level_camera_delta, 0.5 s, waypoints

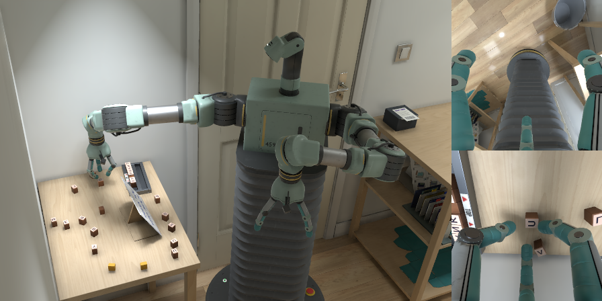R -455 1303 1743, 1 100 1, -99 1 12, 36, tips 0 -26 146, 23 13 147, -23 13 147. L 203 1003 1144, 0 100 0, -93 0 -37, 142, tips 0 82 147, 71 -41 147, -71 -41 147. Base. Camera 1361, 2 56 83, 100 -4 0

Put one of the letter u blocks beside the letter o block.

R491529502498501502499t500499500i499500500m500500500 L500500500500500500500 B500500500
